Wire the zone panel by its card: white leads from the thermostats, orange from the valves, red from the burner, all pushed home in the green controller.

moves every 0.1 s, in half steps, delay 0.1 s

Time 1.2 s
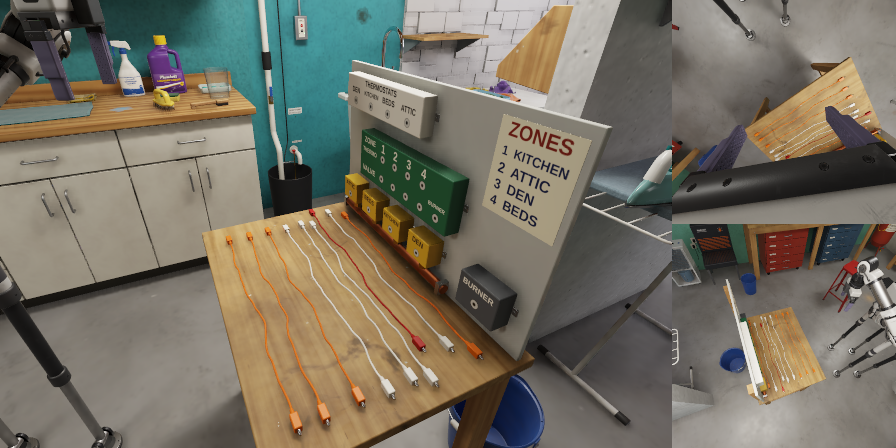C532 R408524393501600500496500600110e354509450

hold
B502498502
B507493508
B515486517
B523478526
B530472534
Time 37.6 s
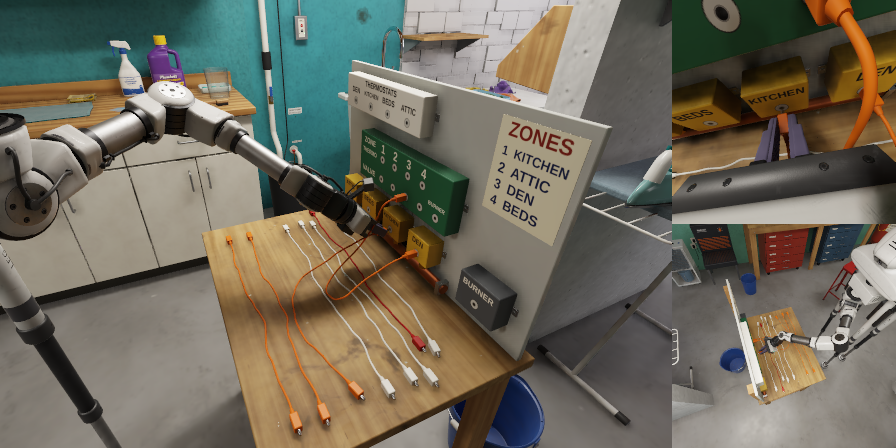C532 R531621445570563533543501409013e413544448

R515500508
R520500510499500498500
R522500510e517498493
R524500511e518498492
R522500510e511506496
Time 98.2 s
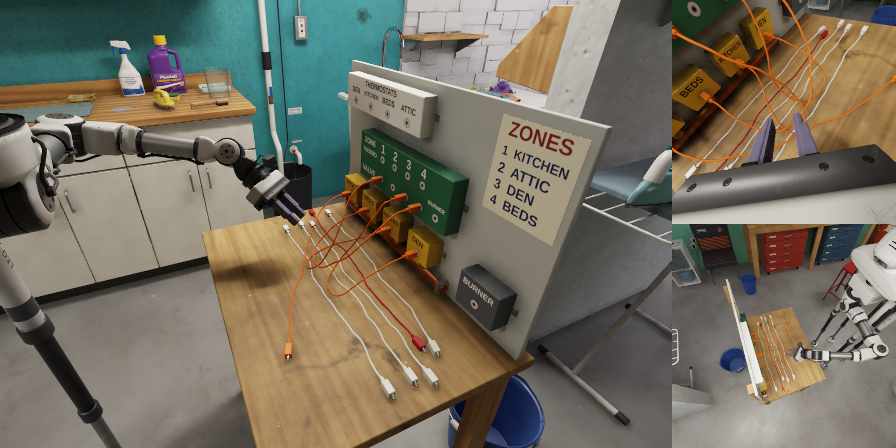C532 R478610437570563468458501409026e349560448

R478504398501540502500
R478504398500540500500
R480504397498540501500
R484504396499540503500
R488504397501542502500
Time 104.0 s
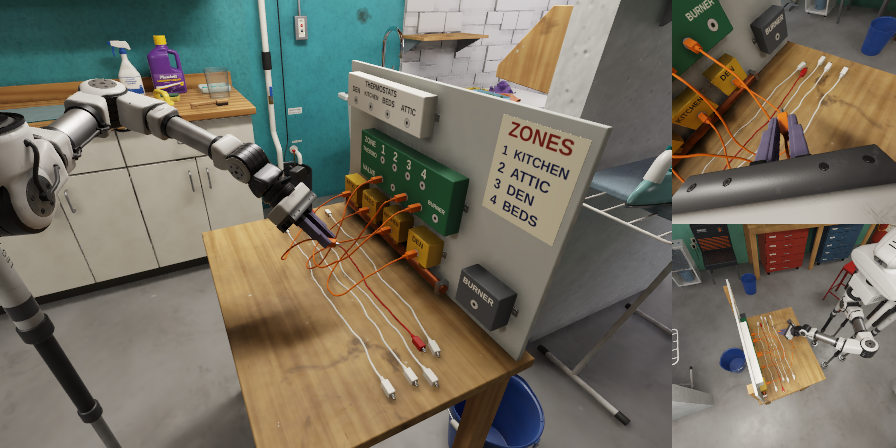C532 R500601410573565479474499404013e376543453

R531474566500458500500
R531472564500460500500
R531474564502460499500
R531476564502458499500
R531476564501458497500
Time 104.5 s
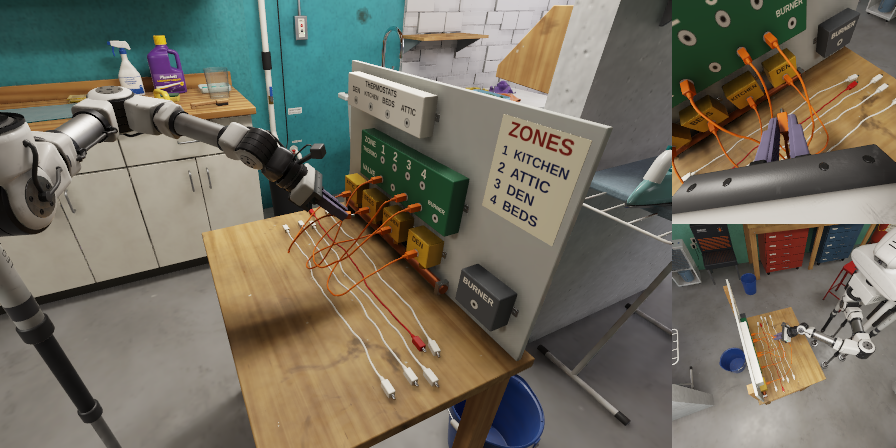C532 R508594427576565507510500400013e381547454

R532478563500460500500
R542486560500464500500
R557498553502468499500e567498494
R561506542502478499500
R556506531
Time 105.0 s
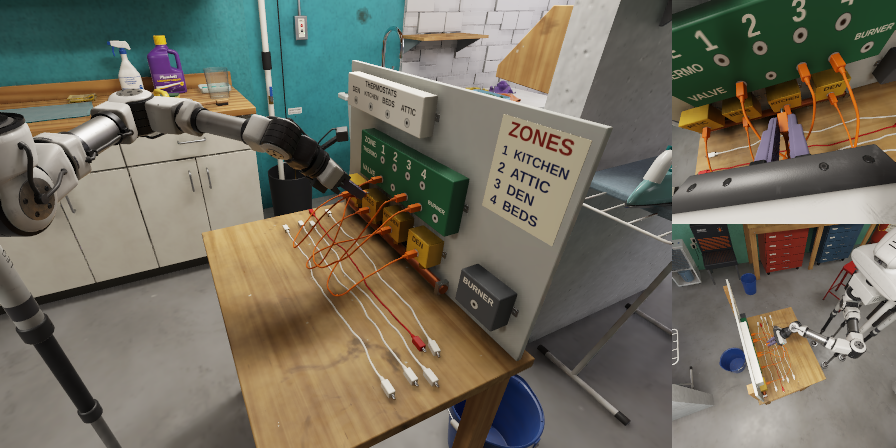C532 R519592442570565531541500409013e396547453

R538502520500498500500
R518502509
R504500501
hold
hold
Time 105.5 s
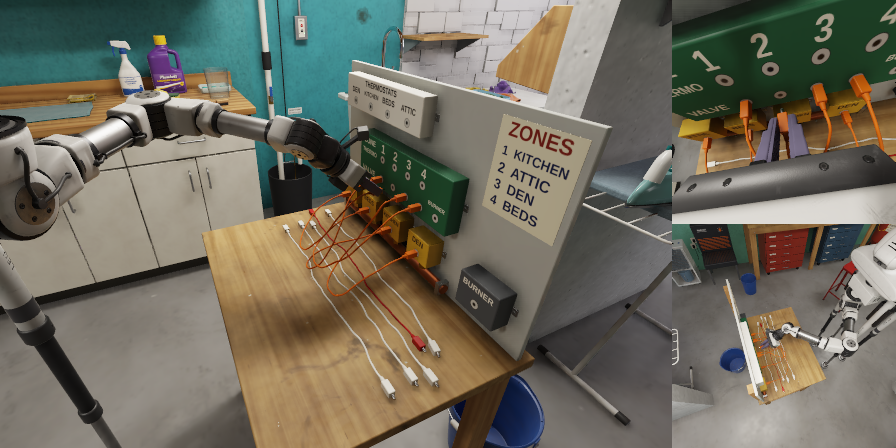C532 R526592446569565533543500410013e400548452

hold
R507498502
R516496505
R521496508
R522498510
R517498507
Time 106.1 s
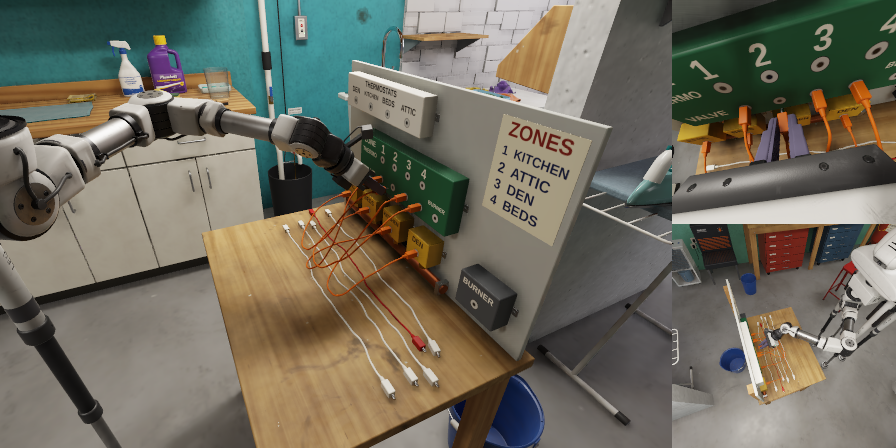C532 R529592447569565533543500410013e403548452

R514500506
R513500507
R513500508
R519498509
R521498508
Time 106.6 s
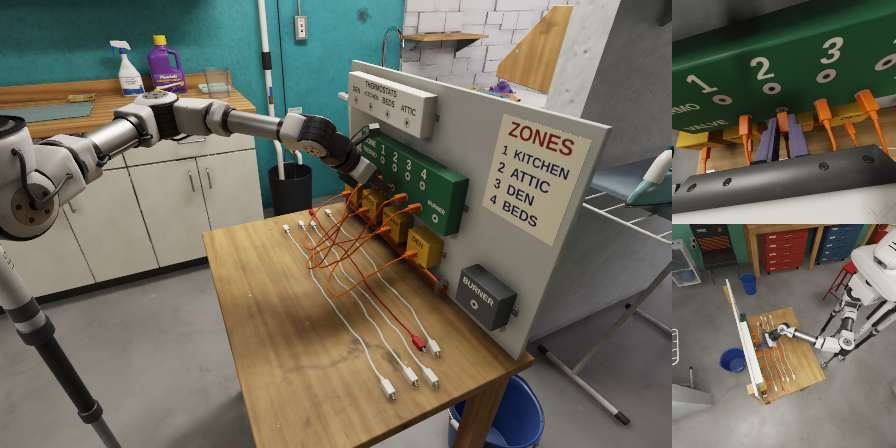C532 R532592449568566532543500410013e406548451

R518498505
R516498505
hold
R516498505
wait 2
R507498502
R500498500
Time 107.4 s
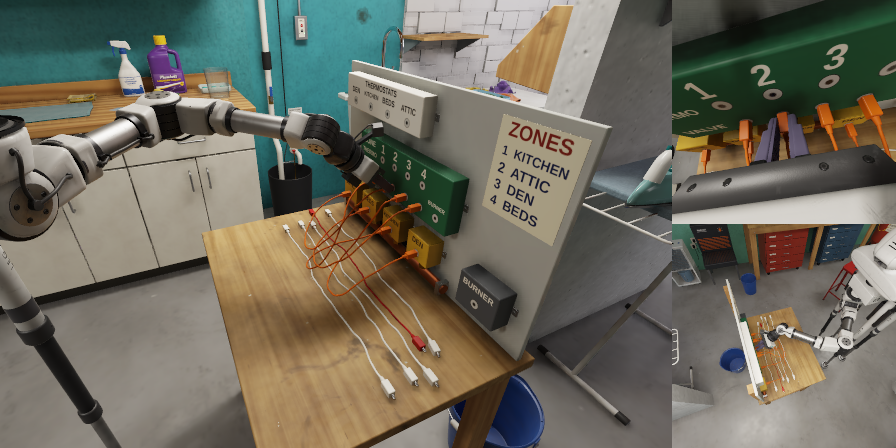C532 R533592449567566532543500410013e407548451

R497498499
hold
hold
R499498498499500498510
R499498498499500498509
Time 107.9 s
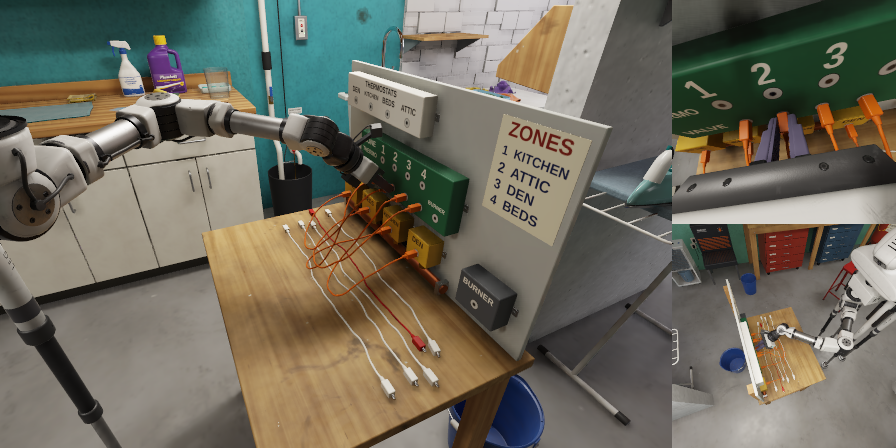C532 R533592449569565533543500410013e406549451

R497498499500500500500
hold
R496500499
R483492493e482486503
R463480482500502500500
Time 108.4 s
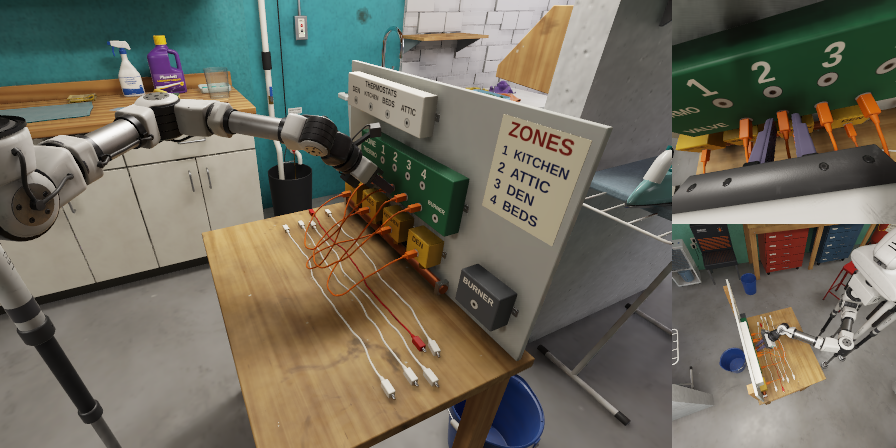C532 R531591449569565533543500410023e404548451

R440468471500510500500
R429462461500522500500
R435468447500532500500
R451482430500538500500
R471502415498540501500e467494502
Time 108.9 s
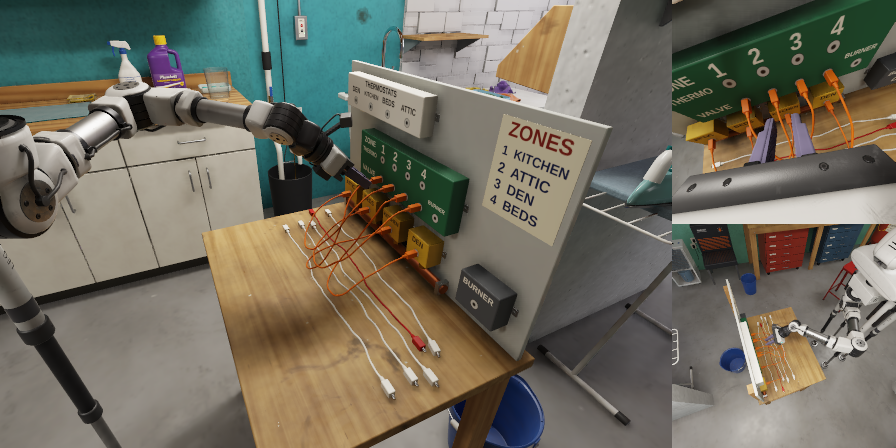C532 R516583437574564518524500403022e388543453

R488520407498542501500e490500501
R499532404500542500500
R505536404500542500500
R509538407498542501500
R509538409498540501500
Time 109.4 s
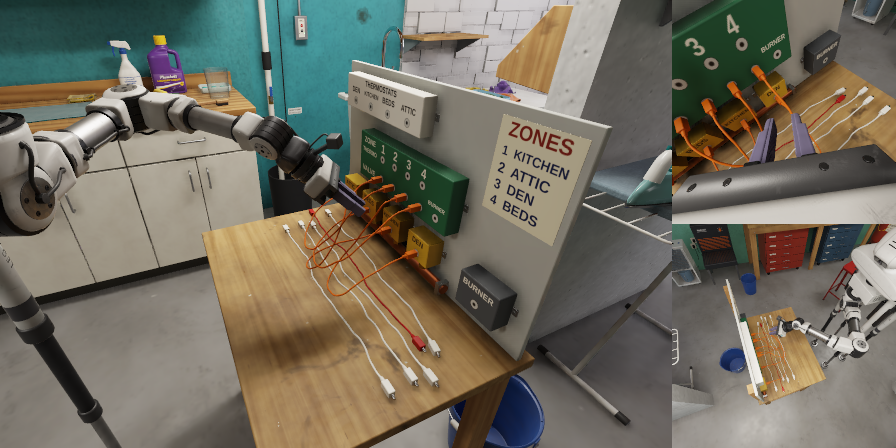C532 R515591412576564490487500401022e389546454

R511538408500540500500
R511540408500542500500
R510538411500542500500
R509538409500540500500
R509540409500540500500
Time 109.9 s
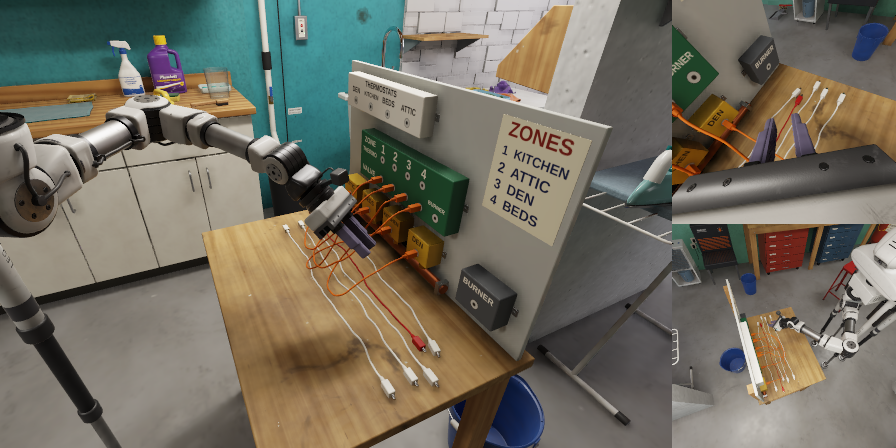C532 R518600389567564464453500412022e401552452

R508542412500542500500
R506544414500542500500
R506548414500540500500
R506554418500540500500
R505558423500542500500
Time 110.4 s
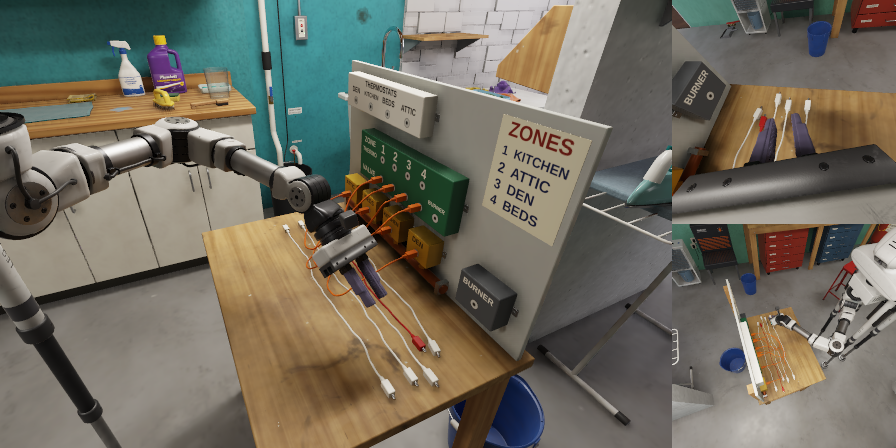C532 R520613366550564442424500435022e416565447

R506564431500542500500
R504566440500538500500
R503564457500526500500
R504552474
R503530489
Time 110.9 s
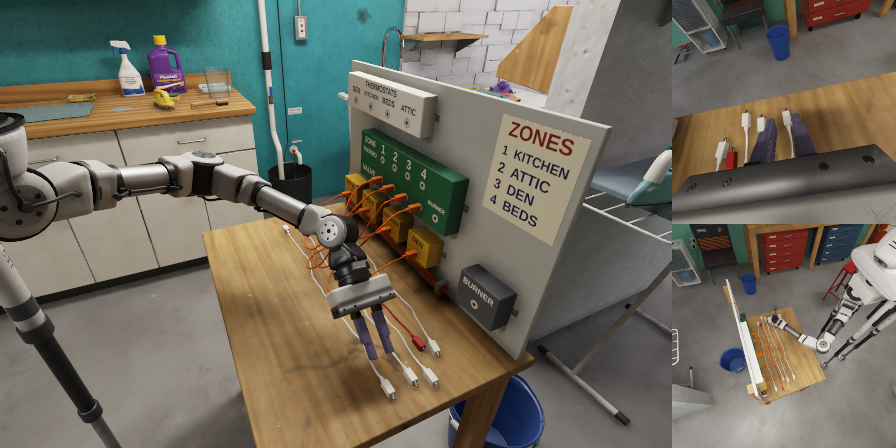C532 R522628353533564431410500457022e426580439

R501510497500500500500
hold
hold
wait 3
R503498501
hold
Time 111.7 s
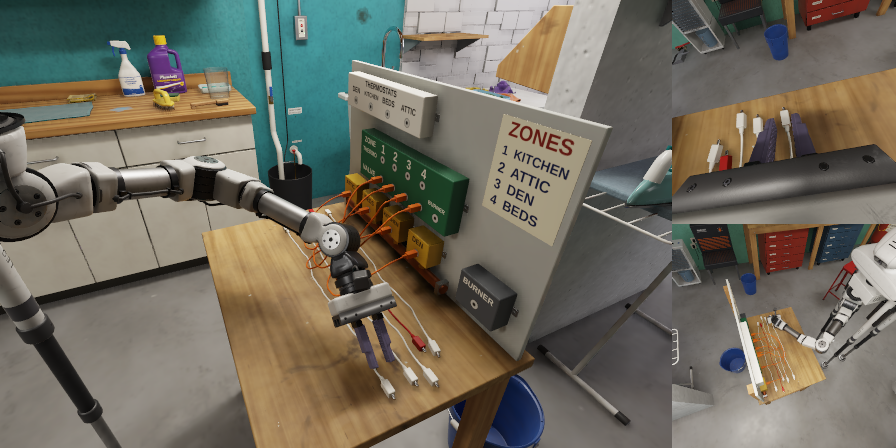C532 R522630353533564431410500457022e427580439

hold
hold
R504508492
R508516485
R511532476
R513542475502502499500
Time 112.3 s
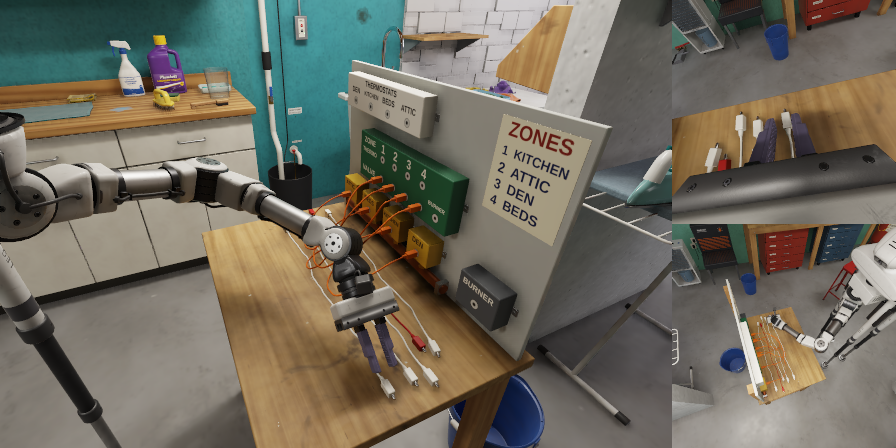C532 R524633350533564431410500457022e429582437

R509540481
R505530490
R501516497
hold
hold
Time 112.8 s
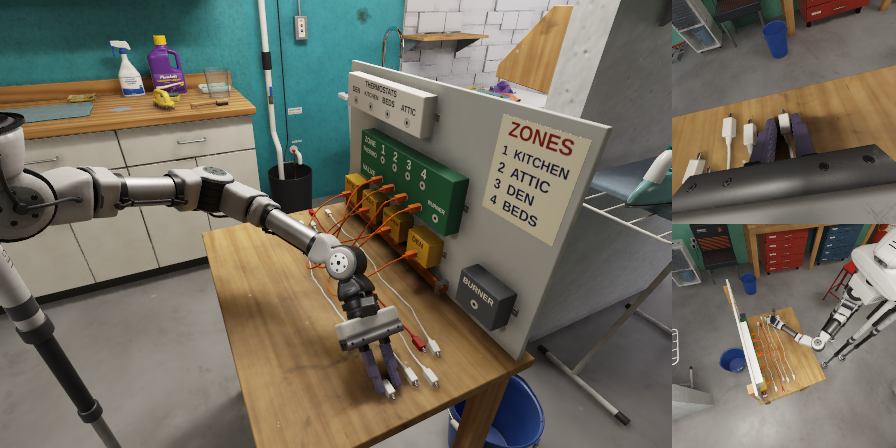C532 R525639347532565431409500458022e431585434

hold
R500500500
hold
hold
R500500500500500500478
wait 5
R501488491
R500468475
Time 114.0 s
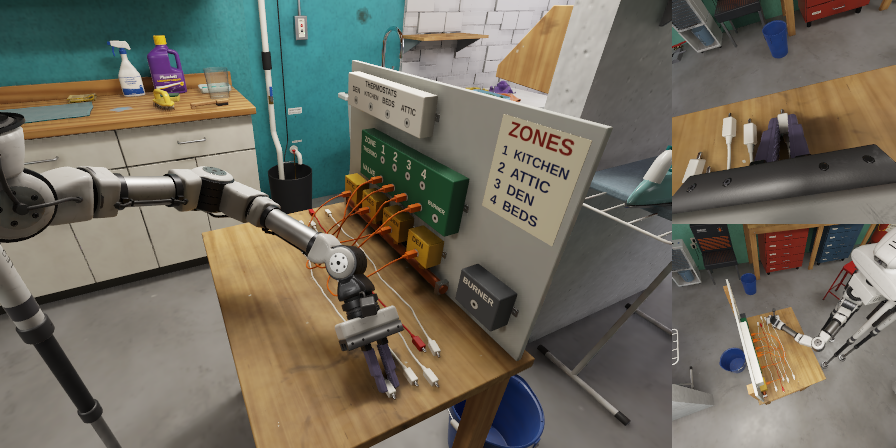C532 R525639347532565431409500458013e431585434

R504438453
R509408430
R516388417
R520380416
R522374424498494501500
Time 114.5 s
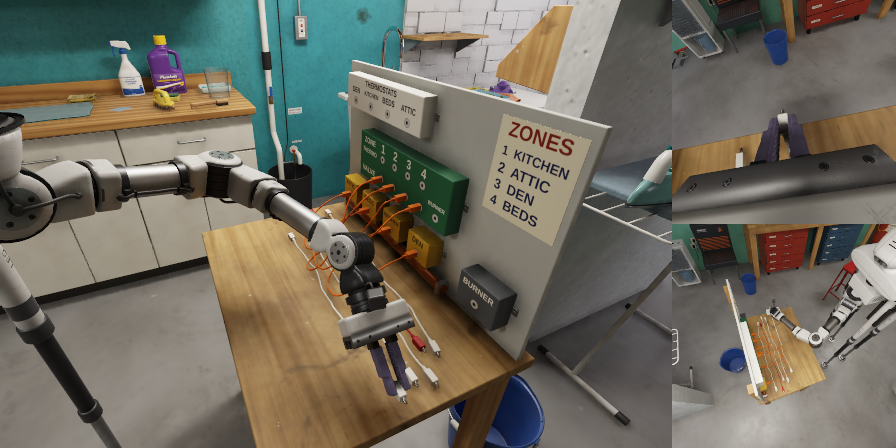C532 R527619332532565431409500458013e443569430

R519368435497482499500
R515362447499474498500
R508358460500472500500
R502356472500472500500
R495356483500472500500
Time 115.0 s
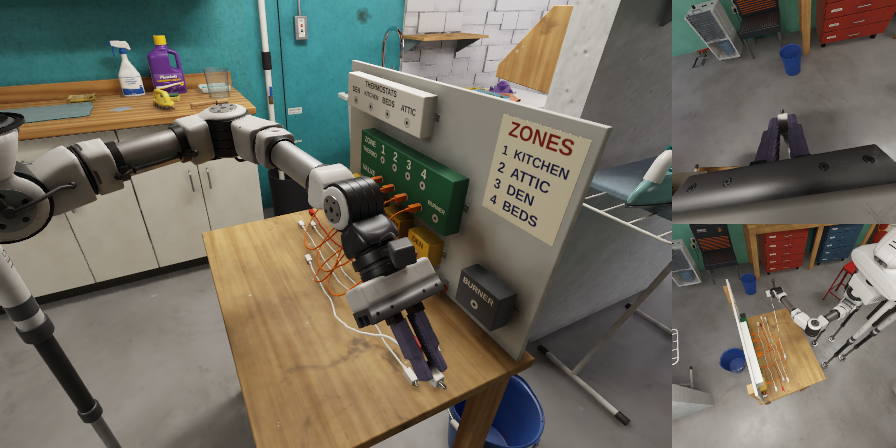C532 R531584318544565438418500443013e449539423

R493354490498470501500
R489354493498472501500e486426481
R488356495500472500500e498464482
R487356498500472500500e512486477
R482360510500472500500e514490477
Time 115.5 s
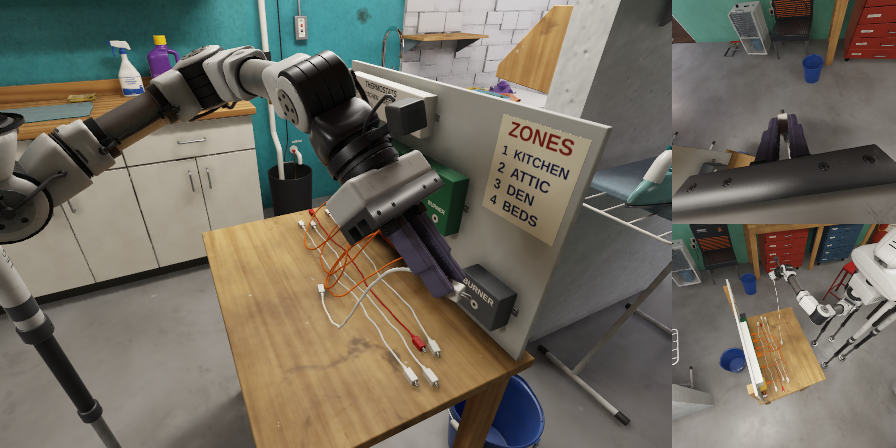C532 R529546316558565451435500424013e447522418

R472366532500472500500e506490486
R462400565500472500500e480486515
R452448601500470500500e447488552
R447500626500470500500
R447536632501472502500
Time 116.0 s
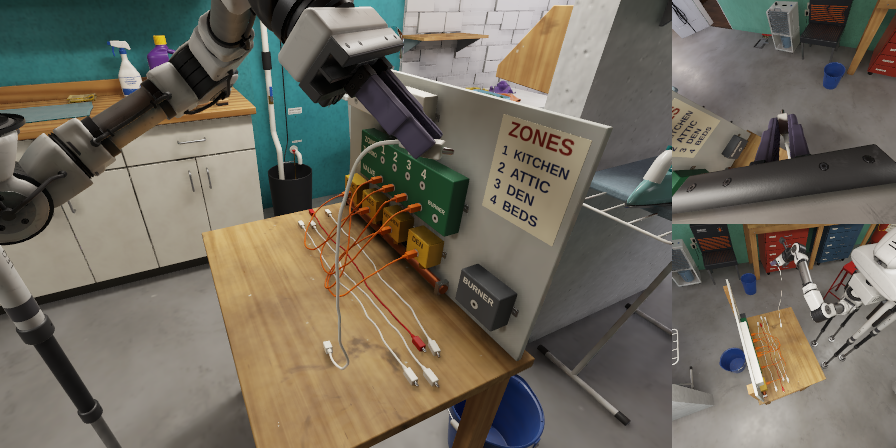C532 R519521332569564467457500410013e439520425

R451558631501472502500
R453568630501472502500
R451568631501472502500
R451566631501472502500
R450564629501472502500e387538554
